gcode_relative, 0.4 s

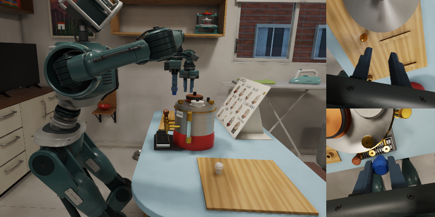R 406 -12 266, 1 -1 -100, -6 -100 1, 26. L 522 400 191, 0 0 -100, 78 -62 0, 31. Base. Camera 325 -1038 428, 3 97 -24, 100 -3 2

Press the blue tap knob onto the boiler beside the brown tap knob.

T1 G91 G1 X-24.7 Y31.7 Z-77.8 A0.1 B0.1 C2.5 S16.2
